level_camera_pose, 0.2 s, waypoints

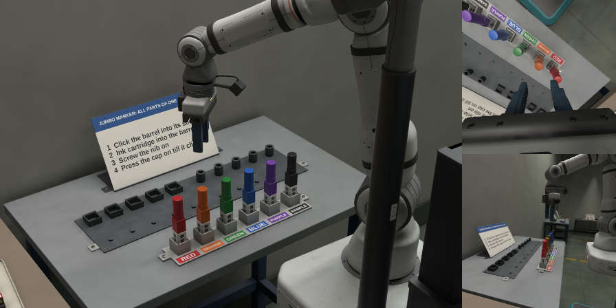R -73 767 1402, -1 100 0, -23 0 -97, 37. Base. Camera 1036, 0 49 87, 100 1 0
R482692601499600500477500403037 B500500500

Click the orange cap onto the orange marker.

R482689601500600500477500403070
